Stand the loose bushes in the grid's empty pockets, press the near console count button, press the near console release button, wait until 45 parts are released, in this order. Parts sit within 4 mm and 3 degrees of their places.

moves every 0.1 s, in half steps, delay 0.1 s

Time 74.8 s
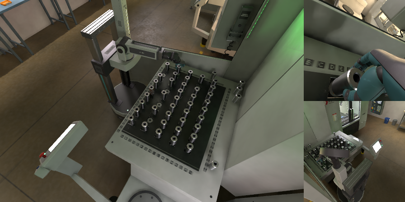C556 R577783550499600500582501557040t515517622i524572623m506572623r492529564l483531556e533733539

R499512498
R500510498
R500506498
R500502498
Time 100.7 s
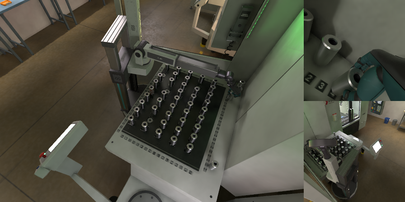C556 R693789463500600500587500450040t515516622i524572623m505571623r491530574l483531565e644738483

Rr500499496l501500496
Rr500499496
hold
R500490500r500499496l500500498
R500474500
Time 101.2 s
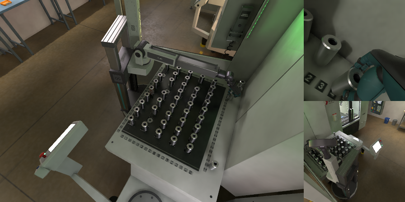C556 R693789463500600500587500450040t515516622i524572623m506571623r492529569l484530560e644738483

R500448502t503532490r500500496l500500498
R498418501
R490392498500502500500
R479384493r500500497
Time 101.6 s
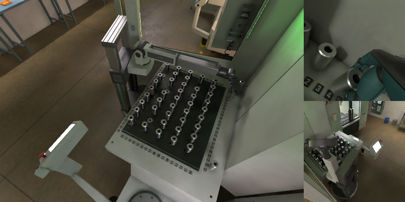C556 R693778464500600500587500450040t516515622i524571623m506570623r492528566l483530557e644730484

R454398487500504500500
R421428479500506500500
R400460472502508500500
R390480470502510500500
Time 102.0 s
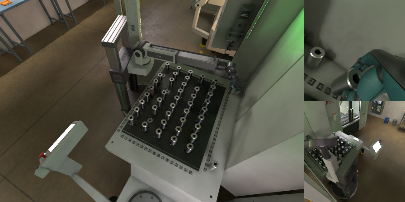C556 R681761460500600500585500447040t516515622i524571623m506570623r492528564l483530556e635714482

R390490470500510500500
R388494472500510500500
R388494472500510502500
R388494470500510502500
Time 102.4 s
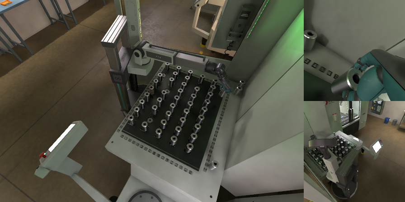C556 R658760453501600500581499441040t516515622i524571623m506570623r492528564l483530556e614713479

R390492470501510502500
R390492470501510502500
R390492470500510502500
R388494470500510500500
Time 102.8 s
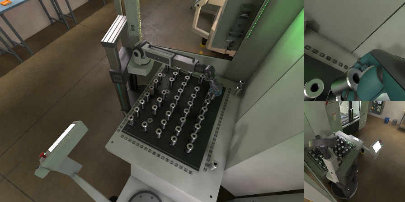C556 R634760447500600500576500435040t516515622i524571623m506570623r492528564l483530556e593713476

R388494470500510500500t501533489m499482493
R390494470500508502500
R390494470500510502500
R392494471501510502500
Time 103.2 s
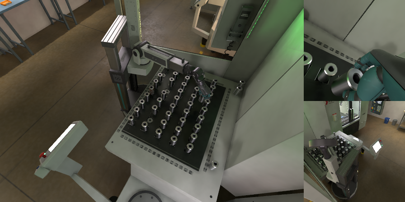C556 R610760440501600500572499430040t515515622i524571623m505570623r492528564l483530556e572713474

R390494470501510502500
R390492470500510502500
R390492470500510502500
R390494470500510502500
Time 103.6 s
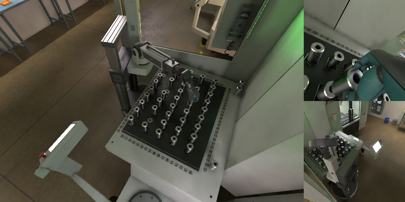C556 R587760433501600500566500425040t514515622i524571623m505570623r492528564l483530556e552714471

R390494470500510502500
R390492470500510500500
R392492471502510500500
R392494471501510502500
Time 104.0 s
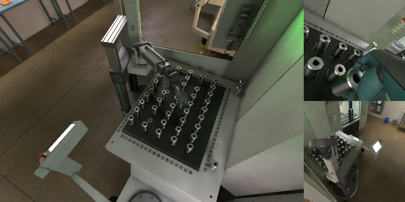C556 R563760427501600500561499420040t514515622i524571623m505570623r492528564l483530556e533714468

R390494470500510502500
R392494471500510502500
R391494473500510502500
R390494470500510502500
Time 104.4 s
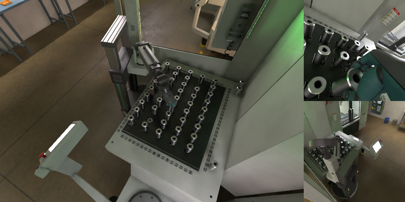C556 R539760420501600500555500416040t514515622i524571623m505570623r492528564l483530556e515714465

R392494471500510502500
R392494471501510502500
R395504473501508502500
R402524473500508502500
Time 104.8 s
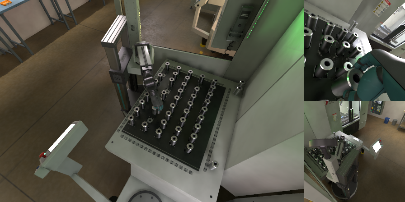C556 R516760413501600501549500413040t514515622i524571623m505570623r492528564l483530556e497714460

R421548477500508502500
R456566488
R484566496500502502500t504533489
R498556501
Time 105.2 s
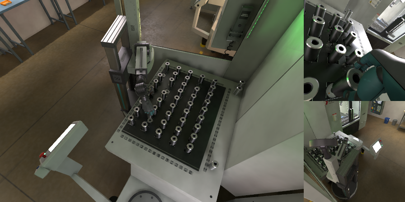C556 R501773409501600501545500411040t514515622i524571623m505570623r492528564l483530556e484722457

R501532502
R504510501
hold
hold
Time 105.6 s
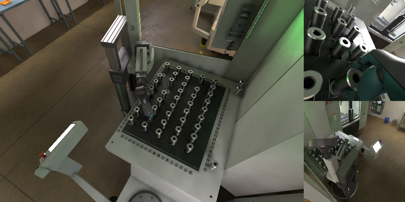C556 R501780409500600500545500411040t515515622i524571623m505570623r492528564l483530556e484730457

hold
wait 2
R505490503
hold
hold
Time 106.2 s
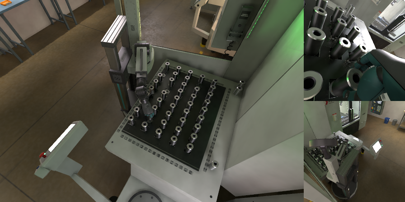C556 R501780409500600500545500411040t515515622i524571623m505570623r492528564l483530556e484730457

hold
R502496499
R501502494
R501506494
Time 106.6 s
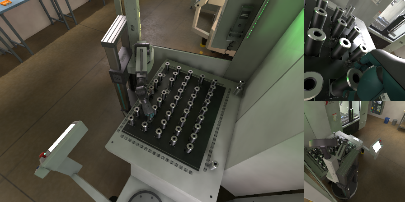C556 R501780409500600500545500411040t515515622i524571623m505570623r492528564l483530556e485730457

R503506495
R503506497
R502508499
R501508502
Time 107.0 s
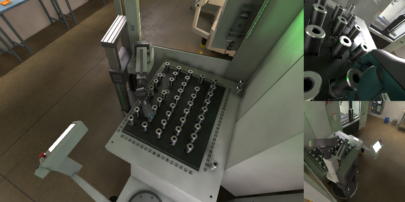C556 R501783407500600500545500411040t515515622i524571623m505570623r492528564l483530556e485733456

R501508502
R501506502
R502504500
R504502501
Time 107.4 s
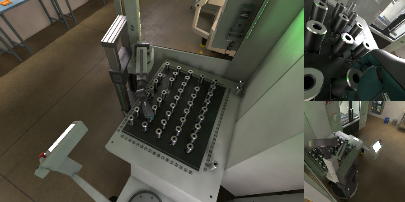C556 R501786407500600500545500411040t515515622i524571623m505570623r492528564l483530556e484735456

R504504501t502526494i497487497m500486495
R501502502t501509499i499495500m500495499r500500499
R501502502t500499500i501500500m500501500r500500499
Ri501500500r499500500
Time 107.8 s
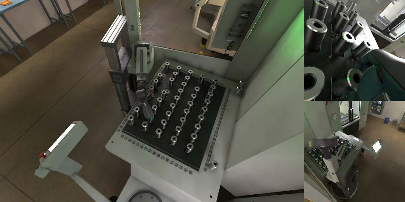C556 R501788407500600500545500411041t515515622i524572623m505571623r492528564l483530556e485736455

Rt500499500i500501500m500501500r499500500
Rr500500499
Rt500497500i500503500m500502500r500500499
Rt500496499i500507499m500508499r500500503l500500503
Rt500495499i499510499m501513498r500501506l500501508
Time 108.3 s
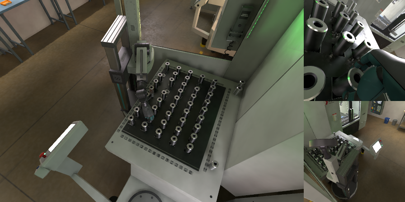C556 R501788407500600500545500411046t515513623i524574623m505573624r492528565l483530557e485737455

Rt500495499i499510499m501512499l500500506
R500500500t500498500i499506500m501506500r499503506l500501509
Rt500501500r499502505
Rr499502506l500501505
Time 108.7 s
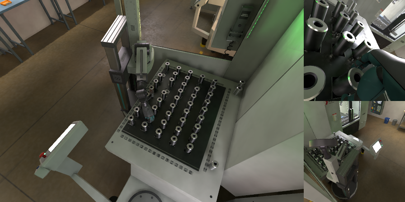C556 R501788408500600500545500411064t515507621i524585622m506586623r492530572l483531564e484737455

Rr500501503l500502504
Rr500500502l500501502
R502482500l500501502
R502450500
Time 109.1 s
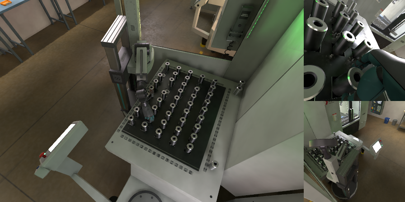C556 R501788407500600500545500411062t514509622i523586623m506586623r491532578l482532569e484737455

R514426503
R533416510500498500500l500500501
R558428518498496500500t501496500i500504500m500504500
R584454526496494499500t501493500i500507499m500507500
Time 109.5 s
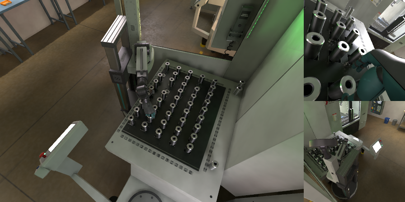C556 R504775408500600500545500411062t514509622i523586623m506586623r491531579l482532570e487726456

R604478530497492497500t500490500i500510498m500510500
R608492531497490497500t500489501i500510498m500511500
R610498532499490498500t500489500i500510497m500511500
R609500534497490497500t500492500i500507498m500508500
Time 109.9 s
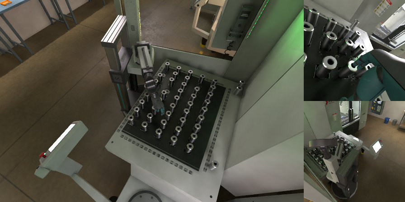C556 R523768414501600498550497413082t515499622i523596621m506596623r491531579l482532570e501721462

R609500534497492497500m500505500
R607500533497492497500t500498500
R609500534497490495500
R607500535497490495500
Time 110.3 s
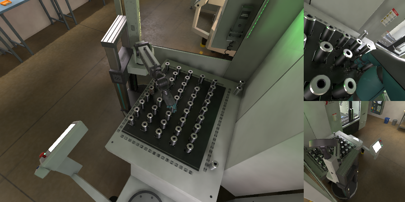C556 R546768422502600495555495417093t515491622i524603619m506604623r491531579l482532570e518722468

R607502535497490497500
R607502535497492497500
R609500536499492496500
R605500535499490496500
